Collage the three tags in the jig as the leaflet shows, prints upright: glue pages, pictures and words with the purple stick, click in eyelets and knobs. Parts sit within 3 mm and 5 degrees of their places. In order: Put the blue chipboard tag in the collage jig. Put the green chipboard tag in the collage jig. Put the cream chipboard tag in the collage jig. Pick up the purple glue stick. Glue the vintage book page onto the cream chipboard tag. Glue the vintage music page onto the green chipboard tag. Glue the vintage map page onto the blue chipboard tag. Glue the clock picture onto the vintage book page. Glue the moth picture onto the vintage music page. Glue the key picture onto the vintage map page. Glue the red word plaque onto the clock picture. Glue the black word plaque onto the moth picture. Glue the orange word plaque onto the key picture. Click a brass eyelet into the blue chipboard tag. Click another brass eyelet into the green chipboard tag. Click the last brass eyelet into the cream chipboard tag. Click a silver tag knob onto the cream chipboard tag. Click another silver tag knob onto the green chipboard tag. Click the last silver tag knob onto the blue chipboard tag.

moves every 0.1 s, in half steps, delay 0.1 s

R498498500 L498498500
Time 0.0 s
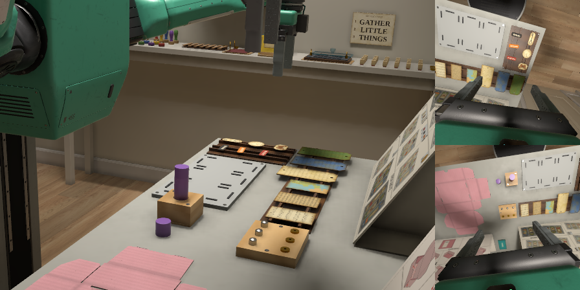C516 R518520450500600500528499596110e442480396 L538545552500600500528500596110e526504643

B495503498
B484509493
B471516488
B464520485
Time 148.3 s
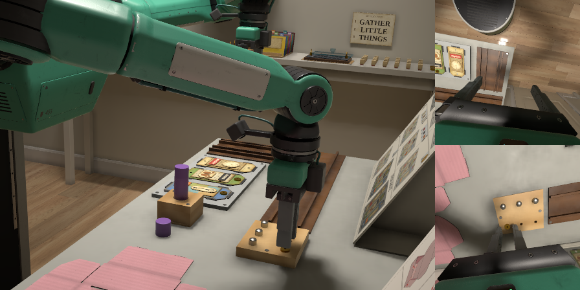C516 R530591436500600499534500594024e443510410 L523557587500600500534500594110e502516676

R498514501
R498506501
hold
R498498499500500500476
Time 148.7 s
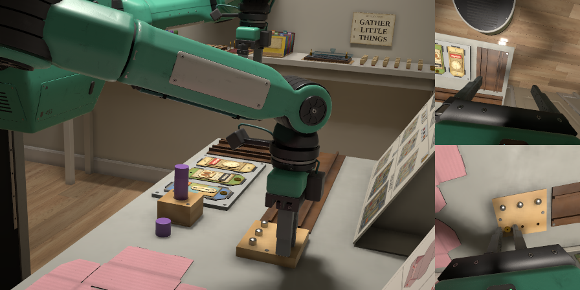C516 R530593436500600499534501594024e443511410 L523557587500600500534500594110e502516676

hold
R498500501
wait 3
R498496501
R498490501
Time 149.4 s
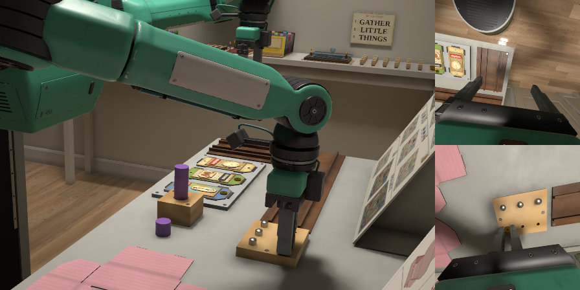C516 R530593436500600499534501594013e443511410 L523557587500600500534500594110e502516676

R498476509
R497468524
R493474554e515480514
R492488584e526480523
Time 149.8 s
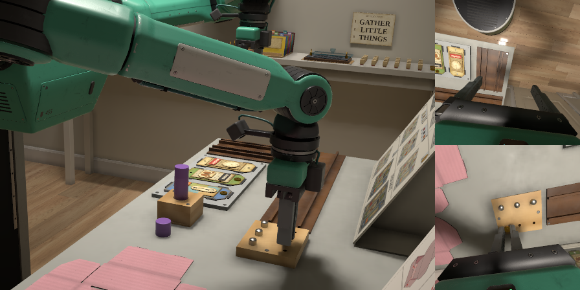C516 R530588439500600499534500594013e444508411 L523557586500600500534500594110e502516676

R490496599
R490498605
R491498607
R489498608
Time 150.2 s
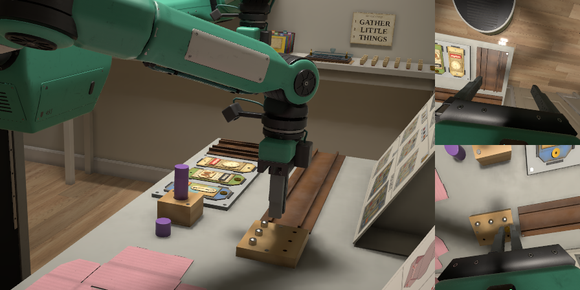C516 R528587462500600499534501594013e451505418 L523557587500600500534500594110e502516676

R489498608e545490545
R489498608e547488551
R490498605e547494553
R490500605e546496555
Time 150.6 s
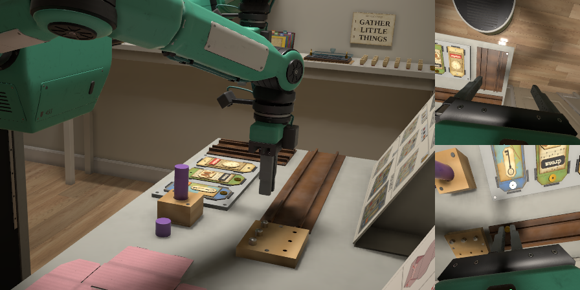C516 R526587483500600499534501594013e458503425 L523557587500600500534500594110e502516676

R490500605
R489498608
R489498608
R490498603
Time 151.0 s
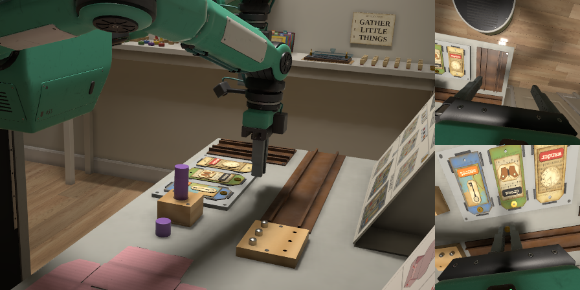C516 R524587510500600499534501594013e470502442 L523557587500600500534500594110e502516676

R490500593e534498565
R493500580
R495502558
R495504537
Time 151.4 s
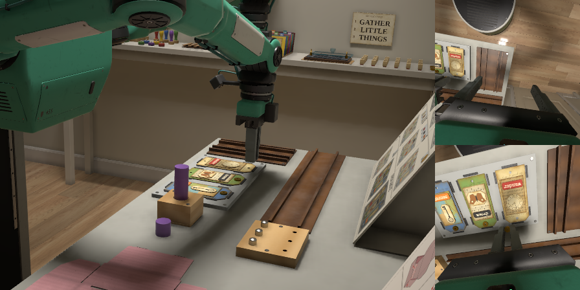C516 R522588529500600500534500594013e477502455 L523557587500600500534500594110e502516676

R496502516
hold
R498498499
hold
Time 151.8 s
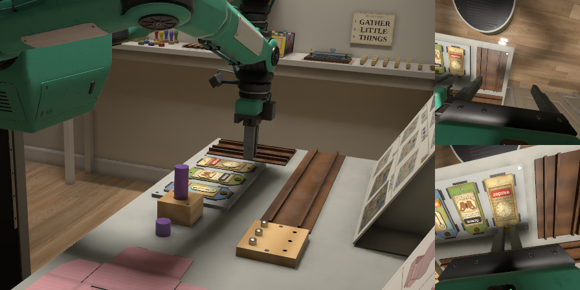C516 R522588533500600500534500594013e477502456 L523557587500600500534500594110e503516676

hold
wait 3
R498508499
R498518499
R498520499
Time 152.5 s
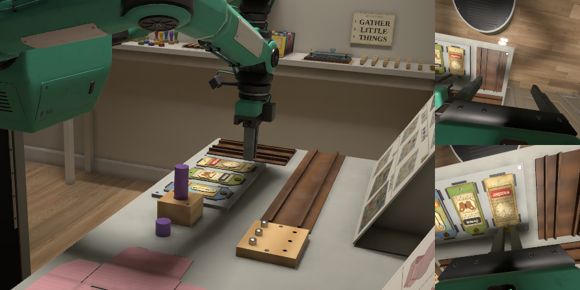C516 R522591533500600500534500594013e478503456 L523557587500600500534500594110e502516676

R498516501
R498510501
R498506499
R498504499
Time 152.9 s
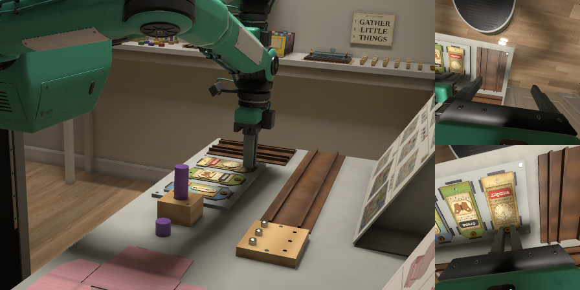C516 R522593533500600500534500594013e478505457 L523557587500600500534500594110e502516676

R498502499
R498506501
R498512501
R498518499
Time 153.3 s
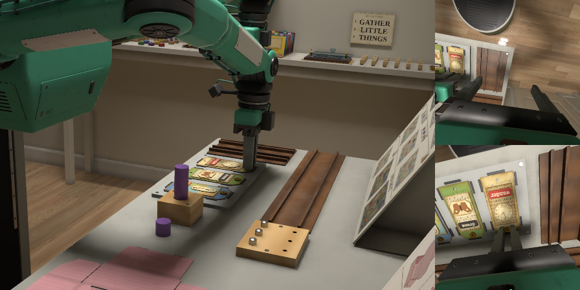C516 R522594533500600500534500594013e478505457 L523557587500600500534500594110e502516676

R498522499
R498522499
R498520499
R498512499
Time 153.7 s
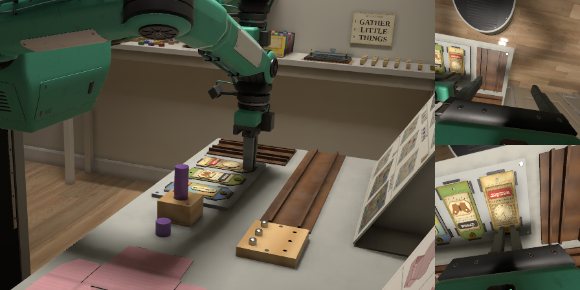C516 R522594533500600500534500594013e479506457 L522557587500600500534500594110e503516676

R498504499
R498502499
hold
hold
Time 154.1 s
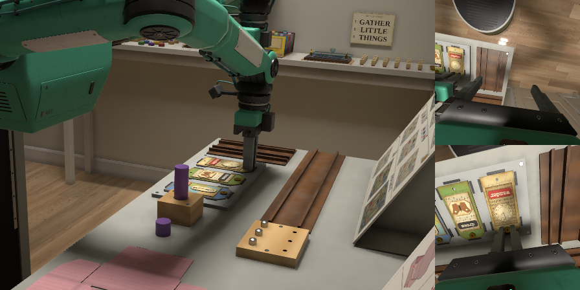C516 R522594533500600500534500594013e479506456 L523557587500600500534500594110e502516676

hold
R498498499
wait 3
R498498499500500500510
hold
